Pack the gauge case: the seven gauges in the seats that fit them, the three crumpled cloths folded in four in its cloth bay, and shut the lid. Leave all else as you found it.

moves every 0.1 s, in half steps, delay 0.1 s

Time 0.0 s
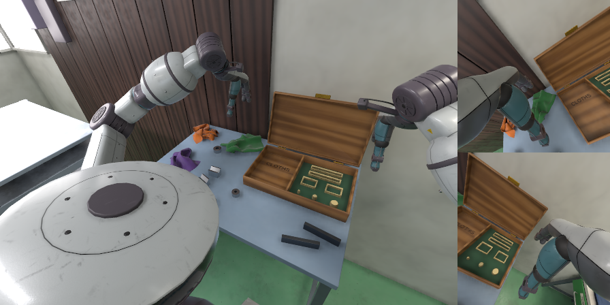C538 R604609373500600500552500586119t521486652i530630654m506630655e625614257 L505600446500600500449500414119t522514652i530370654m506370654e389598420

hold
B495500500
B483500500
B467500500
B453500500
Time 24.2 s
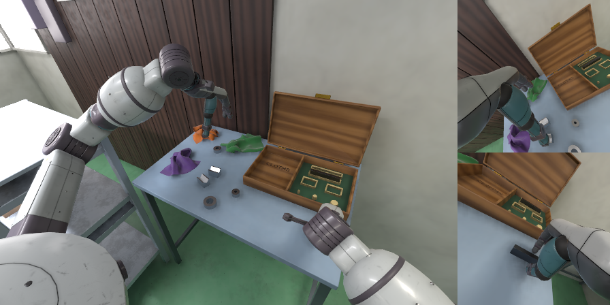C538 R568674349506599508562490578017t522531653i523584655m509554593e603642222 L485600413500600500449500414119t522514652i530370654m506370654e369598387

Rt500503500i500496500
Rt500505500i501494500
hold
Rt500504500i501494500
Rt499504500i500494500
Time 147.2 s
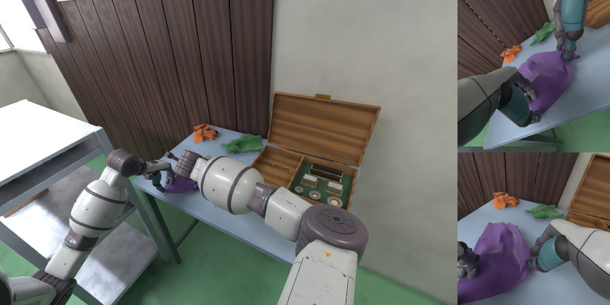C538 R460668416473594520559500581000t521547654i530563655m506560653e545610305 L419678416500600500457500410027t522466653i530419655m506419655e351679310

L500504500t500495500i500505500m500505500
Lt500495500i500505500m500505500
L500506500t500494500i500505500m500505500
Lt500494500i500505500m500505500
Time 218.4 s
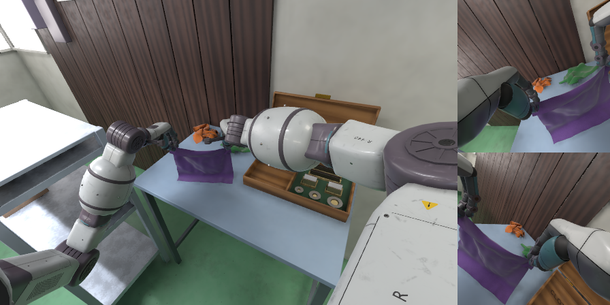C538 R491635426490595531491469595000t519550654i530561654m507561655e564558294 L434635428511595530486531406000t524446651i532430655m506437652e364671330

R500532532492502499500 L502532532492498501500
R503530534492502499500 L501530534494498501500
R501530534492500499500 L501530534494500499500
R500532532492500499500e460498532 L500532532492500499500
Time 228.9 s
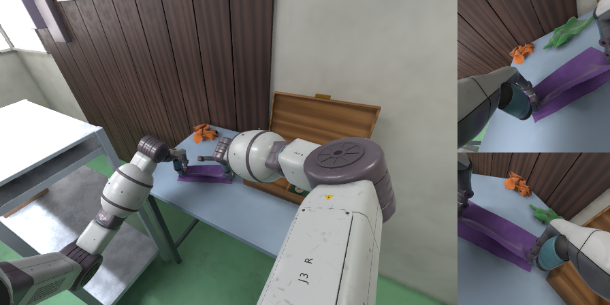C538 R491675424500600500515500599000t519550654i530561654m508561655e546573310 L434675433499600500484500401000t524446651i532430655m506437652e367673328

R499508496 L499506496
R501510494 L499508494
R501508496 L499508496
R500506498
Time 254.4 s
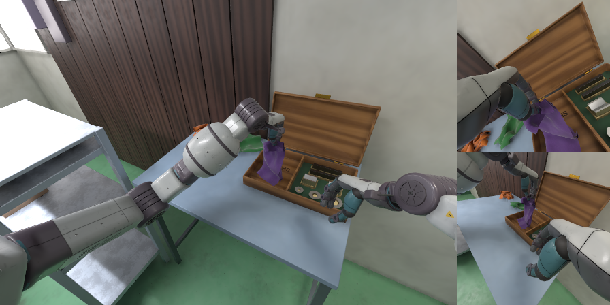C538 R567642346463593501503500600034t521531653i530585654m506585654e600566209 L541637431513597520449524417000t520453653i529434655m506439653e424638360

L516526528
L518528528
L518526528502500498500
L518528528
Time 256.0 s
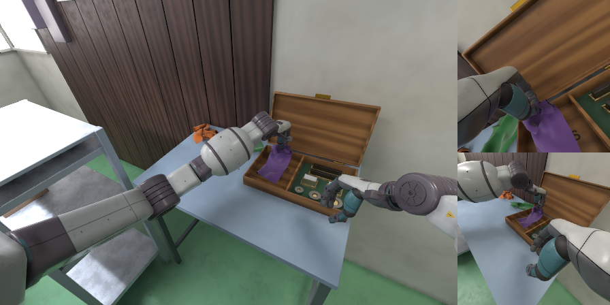C538 R567642346463593501503500600034t521531653i530585654m506585654e600566209 L554656452514596523449527418000t520453653i529434655m506439653e436633359

hold
hold
L497492494
L492482489
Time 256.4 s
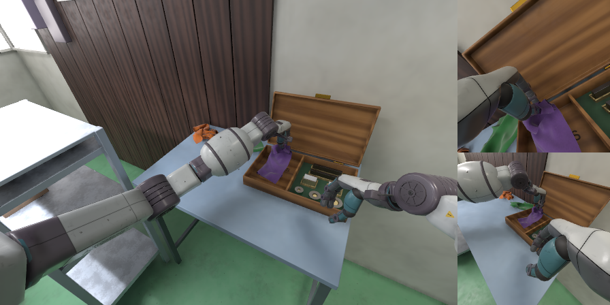C538 R567642346463593501503500600034t521531653i530585654m506585654e600566209 L554656451514596523449527418000t520453653i529434655m506439653e436633359

L487470482
L485462476498500500500e479500509
L482458474
L482458474
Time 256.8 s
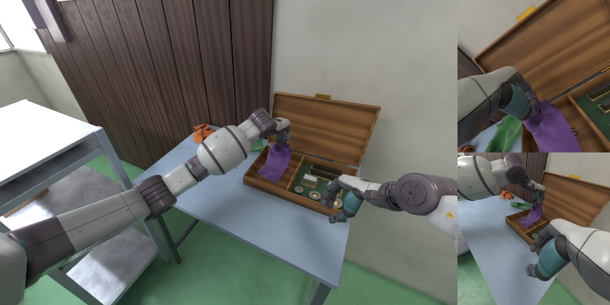C538 R567642346463593501503500600034t521531653i530585654m506585654e600566209 L551650448514596523449527418000t520453653i529434655m506439653e433634360

L482460472
L484460474498500502500
L484460474
L484460472
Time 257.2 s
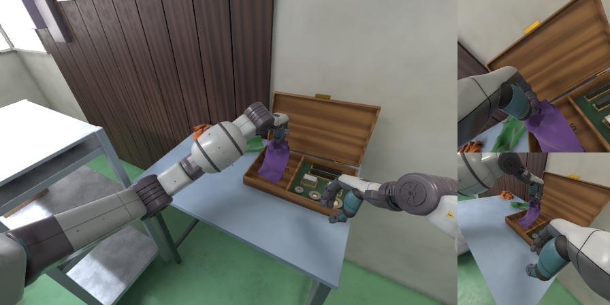C538 R567642346463593501503500600034t521531653i530585654m506585654e600566209 L547640441514596523449526418000t520453653i529434655m506439653e429634361

L482460472498500500500
L482460474496500501500
L482458474
L484458474498500502500
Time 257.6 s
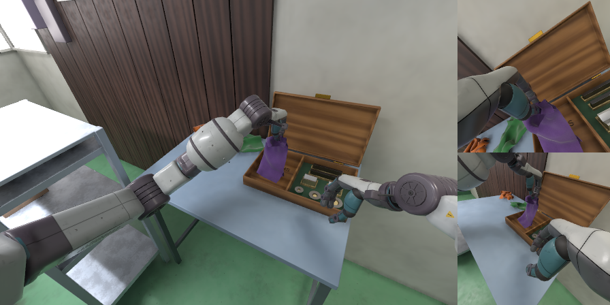C538 R567642346463593501503500600034t521531653i530585654m506585654e600566209 L544632436514597521449525418000t520453653i529434655m506439653e426634362

L484460472
L484460472498500502500e491488509
L482462472
L482460472
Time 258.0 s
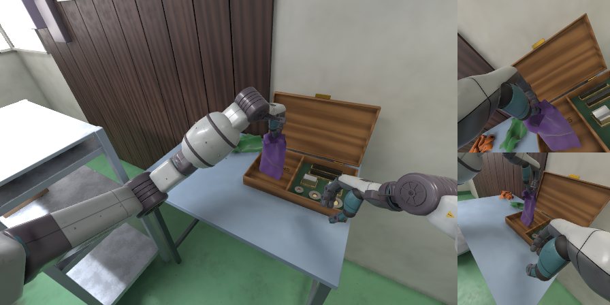C538 R567642346463593501503500600034t521531653i530585654m506585654e600566209 L540624430513597521449525418000t520453653i529434655m506439653e424633364

L480464471
L479462469
L479464469
L481464468
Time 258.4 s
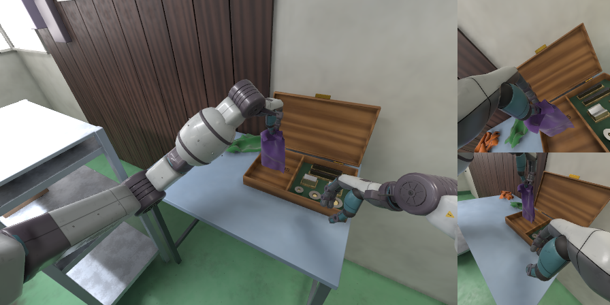C538 R567642346463593501503500600034t521531653i530585654m506585654e600566209 L537617424513597521449525418000t520453653i529434655m506439653e423633364

L481466468
L479466467
L477472465
L477478463
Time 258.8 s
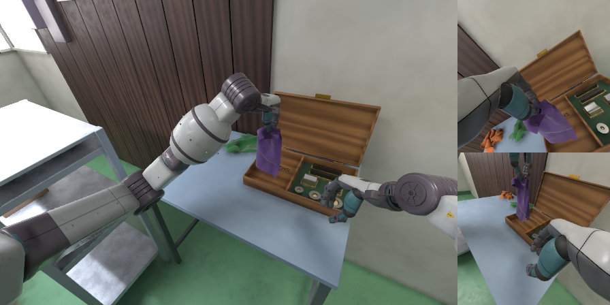C538 R567642346463593501503500600034t521531653i530585654m506585654e600566209 L532609417513597521449525418000t520453653i529434655m506439653e421632365

L476488461500500500500
L474492459502500500500e480510501
L472498457504500499500e476514499
L472500456e477516497
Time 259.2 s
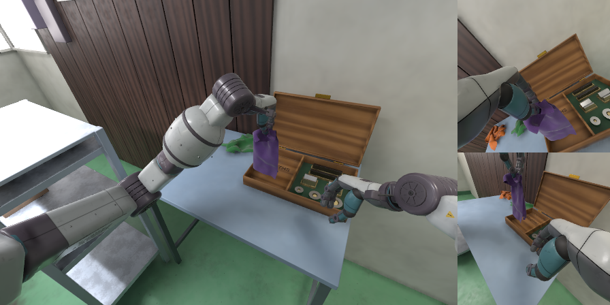C538 R567642346463593501503500600034t521531653i530585654m506585654e600566209 L527607409514597522449526418000t520453653i529434655m506439653e419634365

L474500455502500498500e481518493
L474500457e481516495
L474502457502500498500
L474504457502498500500
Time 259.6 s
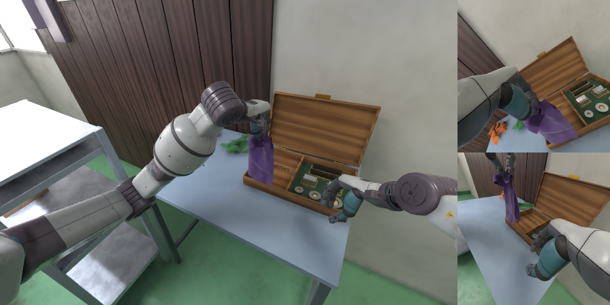C538 R567642346463593501503500600034t521531653i530585654m506585654e600566209 L522607400515596524449529419000t520452653i529434655m506439653e414638364

L477508463502498500500
L479516469502500500500
L487528478
L492538485
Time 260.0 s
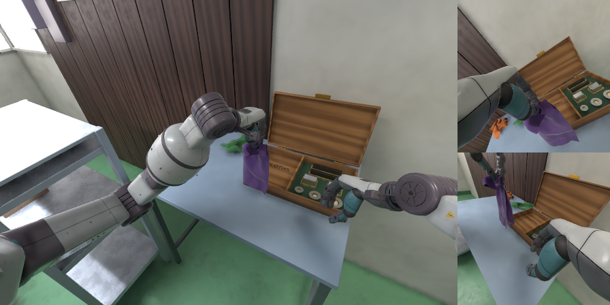C538 R567642346463593501503500600034t521531653i530585654m506585654e600566209 L517611392517595526450531419000t520452653i529434655m506439653e409643361

L495546493
L497550494
L497542496
L500530498
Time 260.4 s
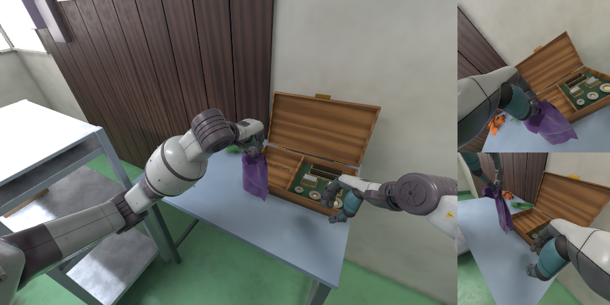C538 R567642347463593501503500600034t521531653i530585654m506585654e600566209 L516620391516595526450531419000t520452653i529434655m506439653e405649358

L500514500
L500506500
hold
hold
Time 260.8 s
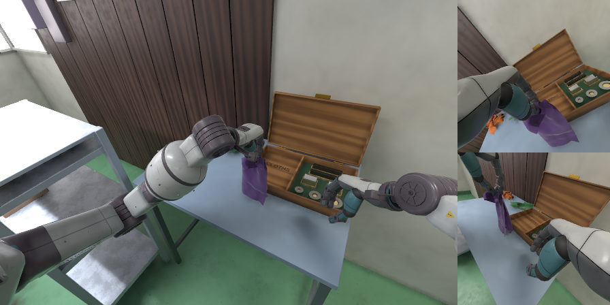C538 R567642346463593501503500600034t521531653i530585654m506585654e600566209 L516622391516595526450531419000t520452653i529434655m506439653e404650357

hold
hold
hold
hold
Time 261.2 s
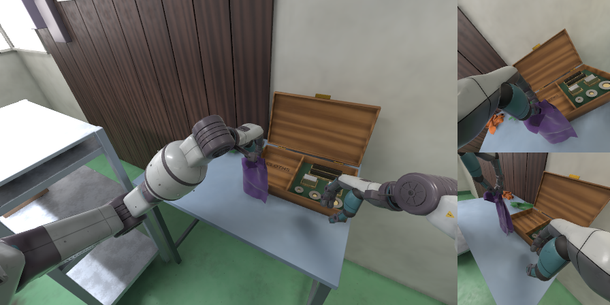C538 R567642346463593501503500600034t521531653i530585654m506585654e600566209 L516622391516595526450531419000t520452653i529434655m506439653e404650357

hold
hold
hold
hold
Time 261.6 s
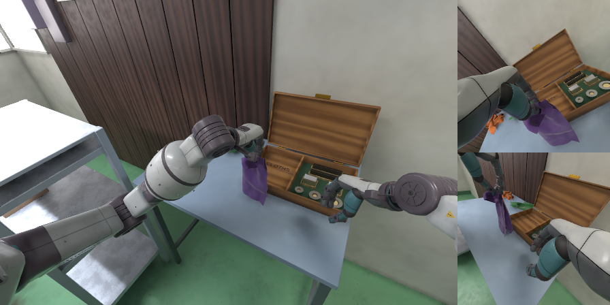C538 R567642346463593501503500600034t521531653i530585654m506585654e600566209 L516622391516595526450531419000t520452653i529434655m506439653e404650357

hold
hold
hold
hold
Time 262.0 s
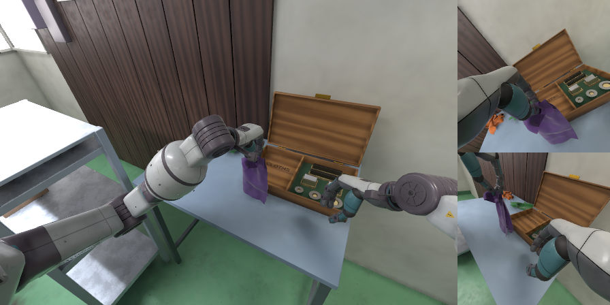C538 R567642346463593501503500600034t521531653i530585654m506585654e600566209 L516622391516595526450531419000t520452653i529434655m506439653e404650357

hold
hold
L505500507
L510502515e503490506
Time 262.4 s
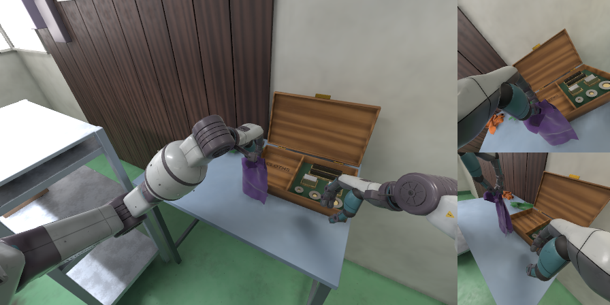C538 R567642346463593501503500600034t521531653i530585654m506585654e600566209 L516622391516595526450531419000t520452653i529434655m506439653e404650357

L518502526498500500500
L521502533
L523502537
L525502537500500500500
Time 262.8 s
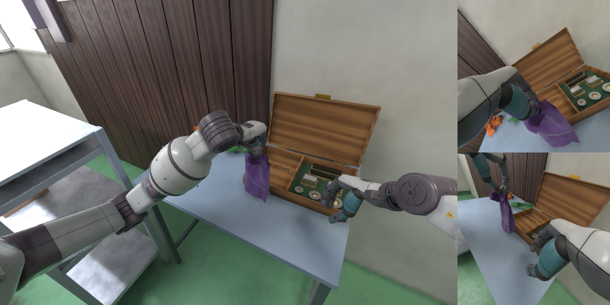C538 R567642346463593501503500600034t521531653i530585654m506585654e600566209 L520623398516596525450529419000t520452653i529434655m506439653e407647359

L525502535
L523502535498500500500
L523502535
L523504537
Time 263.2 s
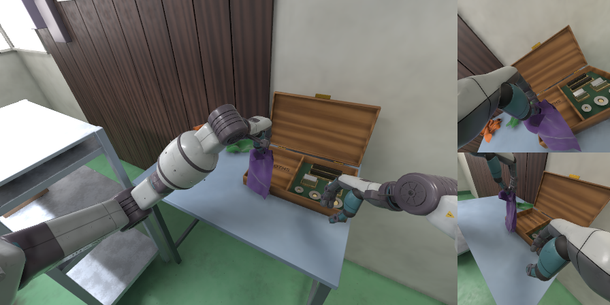C538 R567642346463593501503500600034t521531653i530585654m506585654e600566209 L525623405515596523449528418000t520452653i529434655m506439653e411645360

L525508535500500500500
L523508535
L523510533500500500500e511488507
L521514533e509490507
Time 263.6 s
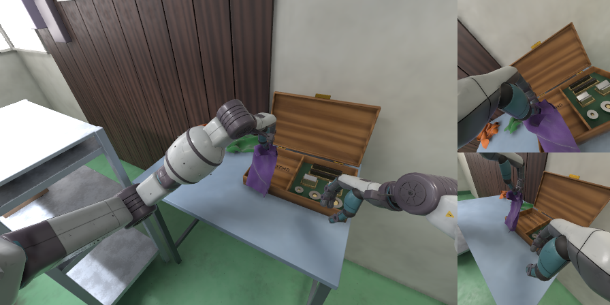C538 R567642346463593501503500600034t521531653i530585654m506585654e600566209 L530625412514596523449527418000t520452653i529434655m506439653e414642361

L519518534e508494503
L519520532
L521518531
L521520531
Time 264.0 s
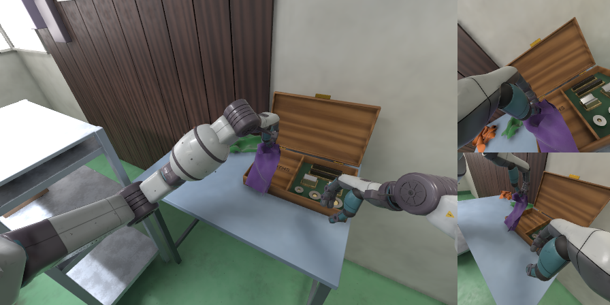C538 R567642347463593501503500600034t521531653i530585654m506585654e600566209 L534628418514596523449527418000t520453653i529434655m506439653e416641361

L521520531
L521522531
L521522533
L521520533
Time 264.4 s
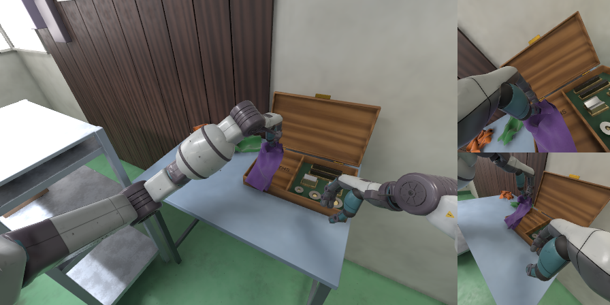C538 R567642346463593501503500600034t521531653i530585654m506585654e600566209 L539633426514596523449527418000t520453653i529434655m506439653e420640361

L521520531
L520520529
L519522532
L519522532
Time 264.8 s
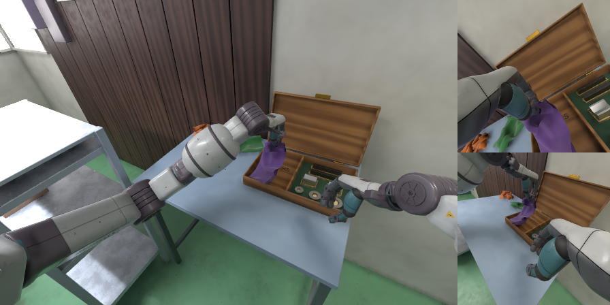C538 R567642346463593501503500600034t521531653i530585654m506585654e600566209 L542637431514596523449527418000t520452653i529434655m506439653e422639361

L519522532e512488502
L520524529
L518524530
L518526528
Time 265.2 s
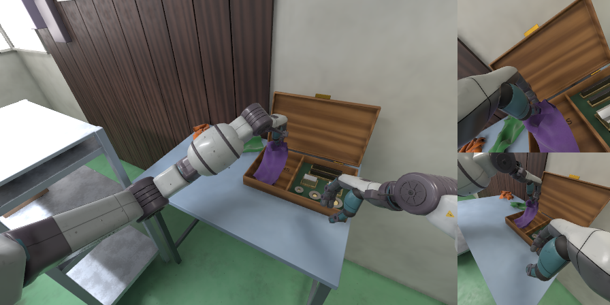C538 R567642346463593501503500600034t521531653i530585654m506585654e600566209 L547643439514596523449527418000t520452653i529434655m506439653e427636361

L518522530
L519524532
L521524531
L518526530
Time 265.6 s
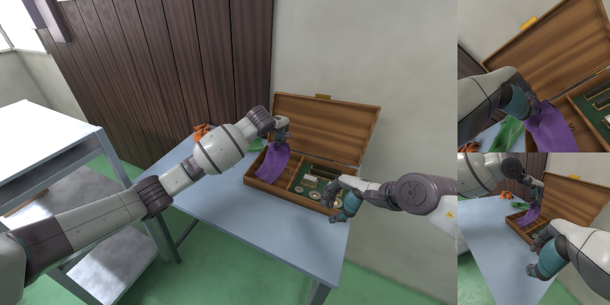C538 R567642346463593501503500600034t521531653i530585654m506585654e600566209 L550647444514596523449527418000t520452653i529434655m506439653e430635361

L518524530
L518524528
L517518522
L510514517
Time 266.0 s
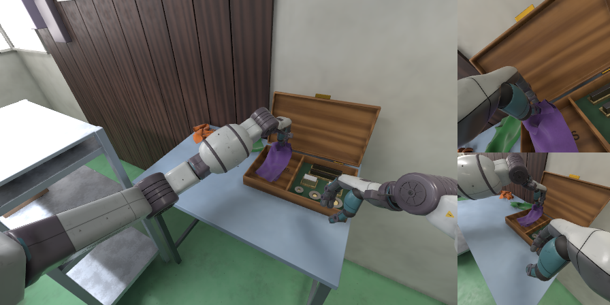C538 R567642347463593501503500600034t521531653i530585654m506585654e600566209 L554652451514596523449527418000t520452653i529434655m506439653e436631360

L505508509
L501502504
hold
hold
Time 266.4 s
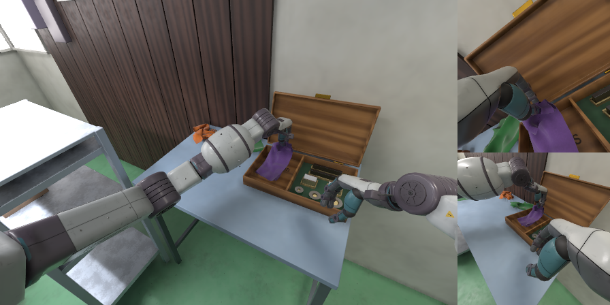C538 R567642346463593501503500600034t521531653i530585654m506585654e600566209 L555653452514596523449527418000t520452653i529434655m506439653e437631360

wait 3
L497504496498500500500
L495510493
L490516489496500503500
L488520486495500505500
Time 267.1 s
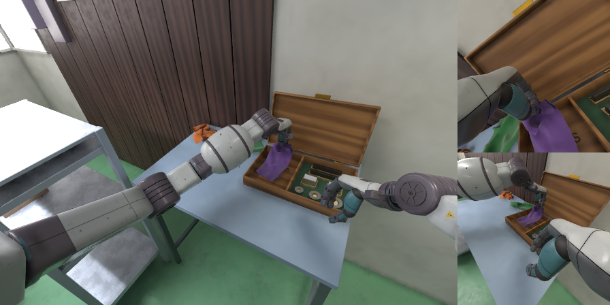C538 R567642346463593501503500600034t521531653i530585654m506585654e600566209 L554655451514596522449526418000t520452653i529434655m506439653e436632360

L486518484493500505500
L483518482493500505500
L483512480494500503500
L483510478494500503500e480512503
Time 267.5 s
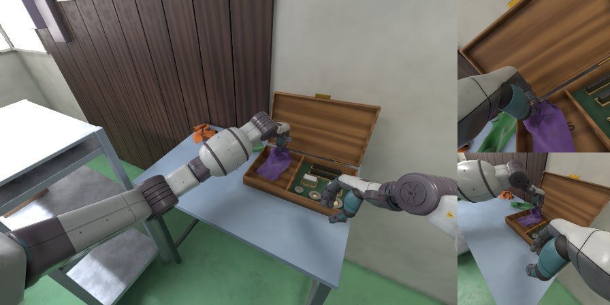C538 R567642346463593501503500600034t521531653i530585654m506585654e600566209 L551658447511598518448521417000t520453653i529434655m506439653e433635359

L483506476494500503500
L482504474494500503500
L482502474496500503500
L482502474496500503500
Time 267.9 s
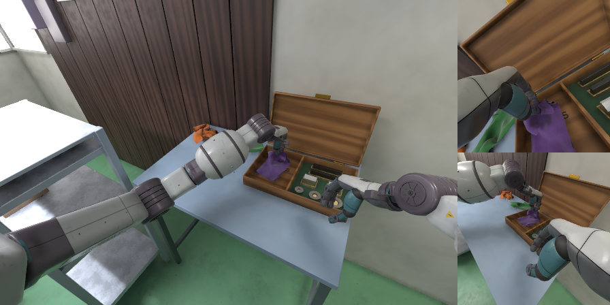C538 R567642346463593501503500600034t521531653i530585654m506585654e600566209 L548659443510598515448518416000t520453653i529434655m506439653e430637359

L482504474494500503500
L484508474494500503500
L485508478495500505500
L485510478495500505500
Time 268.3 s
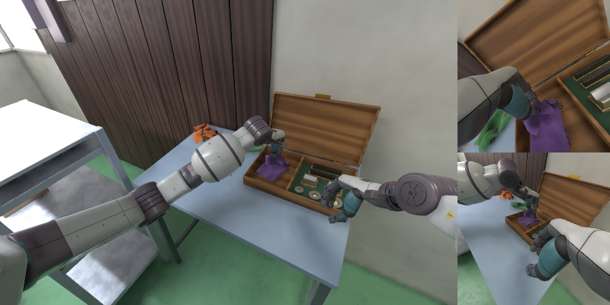C538 R567642346463593501503500600034t521531653i530585654m506585654e600566209 L544661437508599512448514416000t520453653i529434655m506439653e426641358

L485514478495500505500
L485518478494500503500
L485516480494500503500
L485516480493500505500
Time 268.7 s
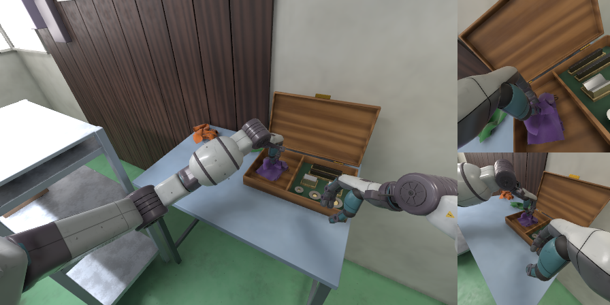C538 R567642346463593501503500600034t521531653i530585654m506585654e600566209 L541663432506599509447511416000t520453653i529434655m506439653e424643357

L487520480493500505500
L489522481493500505500
L490524485493500505500
L492524489493500505500
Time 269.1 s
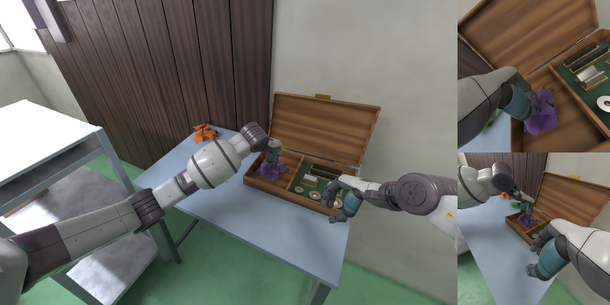C538 R567642346463593501503500600034t521531653i530585654m506585654e600566209 L538668428502600504447504415000t520453653i529434655m506439653e422645356

L495522491494500503500
L497516492494500503500e496500501
L497508496
hold
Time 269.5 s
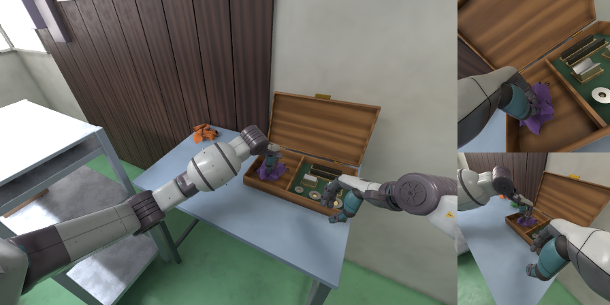C538 R567642346463593501503500600034t521531653i530585654m506585654e600566209 L536671426500600500447500415000t520453653i529434655m506439653e422646356

hold
L500500500
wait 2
L500504500
L500510500
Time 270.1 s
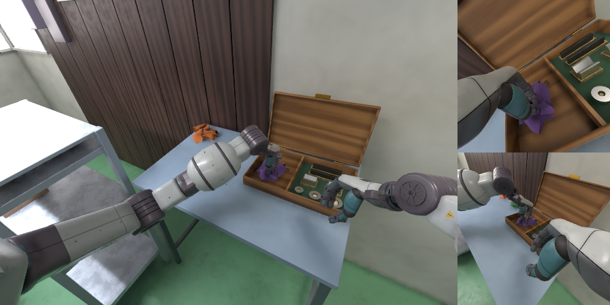C538 R567642346463593501503500600034t521531653i530585654m506585654e600566209 L536672426500600499447499415000t520453653i529434655m506439653e422646356

L500514500
L500510500
L500508500
hold
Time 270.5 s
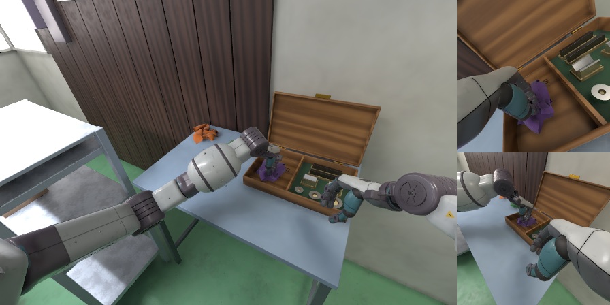C538 R567642346463593501503500600034t521531653i530585654m506585654e600566209 L536674426500600499447499415000t520453653i529434655m506439653e422647356

hold
L502504500
hold
hold
L500504500
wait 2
L504504501
L509506505
L513506508
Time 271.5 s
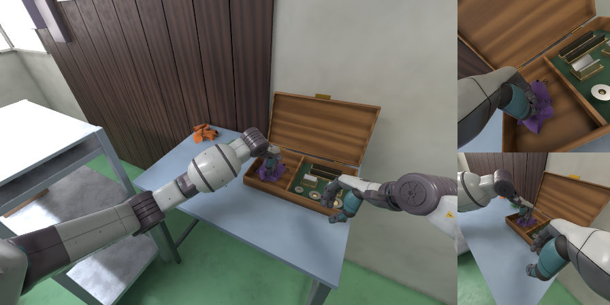C538 R567642346463593501503500600034t521531653i530585654m506585654e600566209 L537674426500600499447499415000t520453653i529434655m506439653e422646355

L515504508
L515504508
L516504510
L516504510
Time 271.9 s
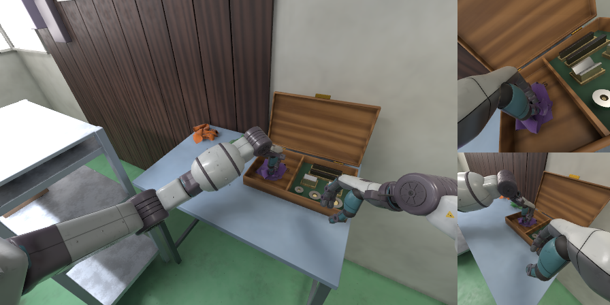C538 R567642346463593501503500600034t521531653i530585654m506585654e600566209 L540674428500600499447499415000t520453653i529434655m506439653e426644356

L515504508
L517504508
L517504508
L515504508
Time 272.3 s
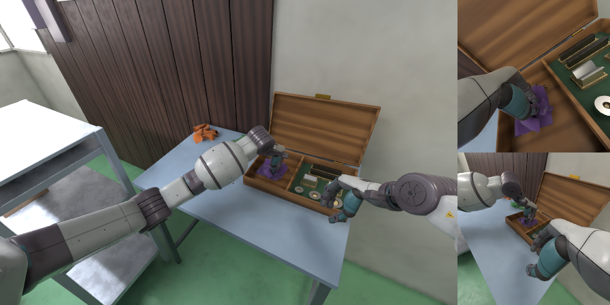C538 R567642346463593501503500600034t521531653i530585654m506585654e600566209 L543675429500600499447499415000t520453653i529434655m506439653e429643356

L515504508
L516504510
L518504510
L513504506
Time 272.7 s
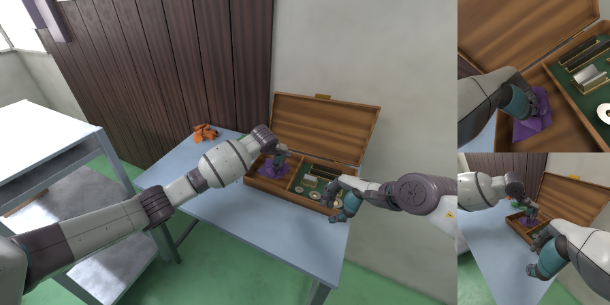C538 R567642346463593501503500600034t521531653i530585654m506585654e600566209 L546675431500600499447499415000t520453653i529434655m506439653e433640356

hold
L502506502
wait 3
Lt505466485i500522490m501506496
Lt503484493i500507496m500494500
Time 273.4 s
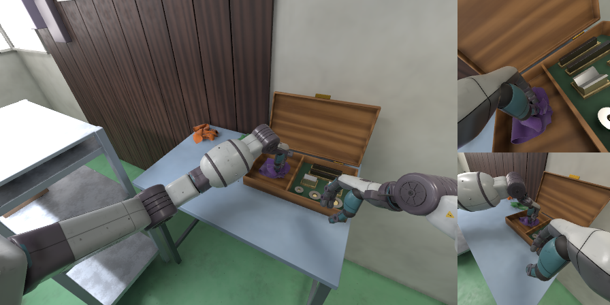C538 R567642346463593501503500600034t521531653i530585654m506585654e600566209 L547675431500600499447499415000t520453653i529434655m506439653e433640356

Lt502510499i502484500m500481501
Lt502523500i503478500m500476501
Lt502526501i502477500
Lt501523500i502479500m500486501
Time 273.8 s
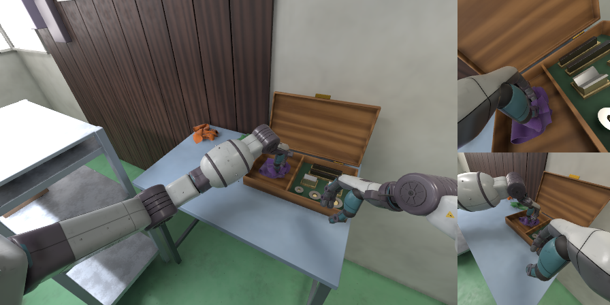C538 R567642346463593501503500600034t521531653i530585654m506585654e600566209 L547675431500600499447499415017t521460652i529423654m506422653e433640356

Lt501514499i502484500m500491501
Li501488500m500492501
Lt500501500
Lt500492500i499498500m499500500
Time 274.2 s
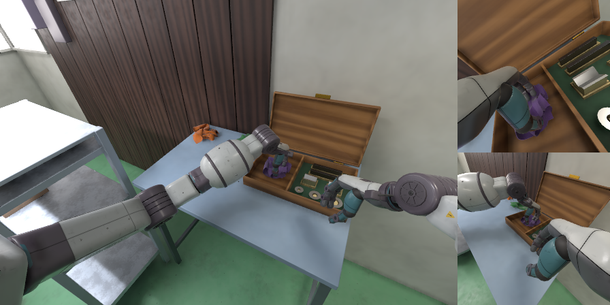C538 R567642346463593501503500600034t521531653i530585654m506585654e600566209 L547675431500600500447500415058t522483652i531403654m506407654e433640355

Lt501481499i499509500m500505499
Lt501471496i499517499m500510498
Lt502468492i499522497m501511497
Lt501479494i499515497m500509498
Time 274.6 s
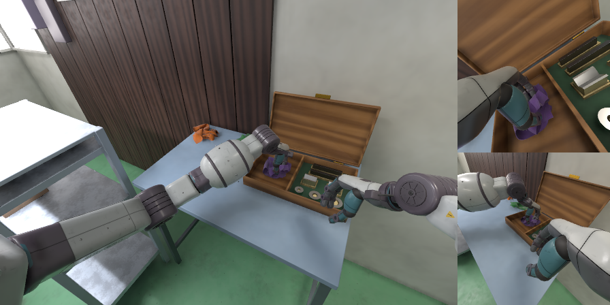C538 R567642346463593501503500600034t521531653i530585654m506585654e600566209 L547675432500600500447500415027t523460650i530414653m506414653e433640356

Lt500494499i500507499m500506500
Lt499507504i500498501m500502501
Lt499510505i500496502m500501502
L500500500t499509504i500496502
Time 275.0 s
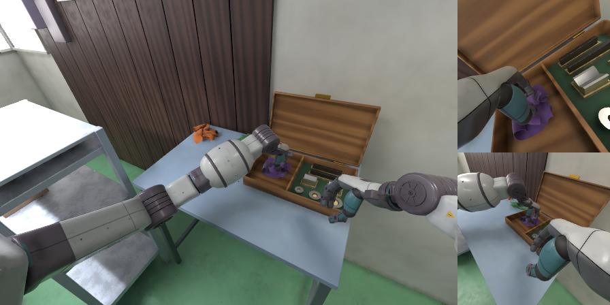C538 R567642346463593501503500600034t521531653i530585654m506585654e600566209 L547675432500600499447499415010t523452649i529422652m506420652e433640355

Lt499506502
Lm500501500
Lt500503501
Li500498501m500501501
